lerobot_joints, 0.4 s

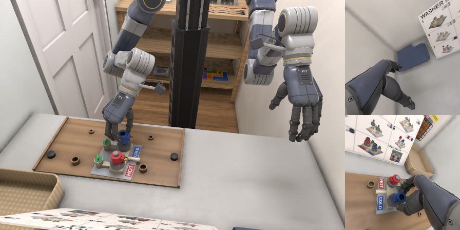R joints 81 28 -84 117 -2 -96 57, 423 -336 97, 2 0 -100, 67 -74 1, 27, tips 15 24 124, 24 66 126, 6 66 125, -10 42 56, -22 42 51. L joints -14 51 -2 89 -7 -103 11, 582 81 256, 1 -1 -100, -100 2 -1, 96, tips 15 12 123, 21 -106 124, 4 -106 125, -13 -107 122, -28 -104 102. Torso joints 602. Base. Camera 965 -286 657, -73 15 -67, 17 99 4
{"right_j1.pos": 80.6, "right_j2.pos": 28.3, "right_j3.pos": -84.2, "right_j4.pos": 116.6, "right_j5.pos": -2.3, "right_j6.pos": -96.3, "right_j7.pos": 56.5, "right_grip.pos": 28, "right_thumb_x.pos": 15.2, "right_thumb_y.pos": 24.1, "right_thumb_z.pos": 124.3, "right_index_x.pos": 23.6, "right_index_y.pos": 66.1, "right_index_z.pos": 125.6, "right_middle_x.pos": 6.0, "right_middle_y.pos": 66.5, "right_middle_z.pos": 125.0, "right_ring_x.pos": -10.0, "right_ring_y.pos": 42.2, "right_ring_z.pos": 55.9, "right_little_x.pos": -21.9, "right_little_y.pos": 42.0, "right_little_z.pos": 50.6, "left_j1.pos": -14.2, "left_j2.pos": 51.3, "left_j3.pos": -2.2, "left_j4.pos": 89.0, "left_j5.pos": -6.8, "left_j6.pos": -103.0, "left_j7.pos": 11.3, "left_grip.pos": 100, "left_thumb_x.pos": 15.0, "left_thumb_y.pos": 12.0, "left_thumb_z.pos": 123.1, "left_index_x.pos": 21.1, "left_index_y.pos": -105.7, "left_index_z.pos": 124.2, "left_middle_x.pos": 4.0, "left_middle_y.pos": -106.2, "left_middle_z.pos": 125.3, "left_ring_x.pos": -12.6, "left_ring_y.pos": -106.9, "left_ring_z.pos": 121.5, "left_little_x.pos": -28.2, "left_little_y.pos": -104.4, "left_little_z.pos": 102.2, "t1.pos": 602.2, "forward.pos": 0.0, "left.pos": 0.0, "turn_left.pos": 0.0}

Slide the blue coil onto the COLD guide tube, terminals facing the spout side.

{"right_j1.pos": 84.2, "right_j2.pos": 26.8, "right_j3.pos": -88.6, "right_j4.pos": 114.6, "right_j5.pos": -3.9, "right_j6.pos": -92.7, "right_j7.pos": 57.2, "right_grip.pos": 13, "right_thumb_x.pos": 16.3, "right_thumb_y.pos": 36.4, "right_thumb_z.pos": 121.8, "right_index_x.pos": 22.6, "right_index_y.pos": 59.1, "right_index_z.pos": 123.9, "right_middle_x.pos": 5.9, "right_middle_y.pos": 60.8, "right_middle_z.pos": 123.1, "right_ring_x.pos": -10.1, "right_ring_y.pos": 42.4, "right_ring_z.pos": 55.8, "right_little_x.pos": -21.4, "right_little_y.pos": 41.6, "right_little_z.pos": 50.9, "left_j1.pos": -14.1, "left_j2.pos": 51.1, "left_j3.pos": -2.2, "left_j4.pos": 89.1, "left_j5.pos": -6.8, "left_j6.pos": -102.9, "left_j7.pos": 11.3, "left_grip.pos": 100, "left_thumb_x.pos": 15.0, "left_thumb_y.pos": 12.0, "left_thumb_z.pos": 123.1, "left_index_x.pos": 21.1, "left_index_y.pos": -105.7, "left_index_z.pos": 124.2, "left_middle_x.pos": 4.0, "left_middle_y.pos": -106.2, "left_middle_z.pos": 125.3, "left_ring_x.pos": -12.6, "left_ring_y.pos": -106.9, "left_ring_z.pos": 121.5, "left_little_x.pos": -28.2, "left_little_y.pos": -104.4, "left_little_z.pos": 102.2, "t1.pos": 603.2, "forward.pos": -0.1, "left.pos": -0.1, "turn_left.pos": 0.0}
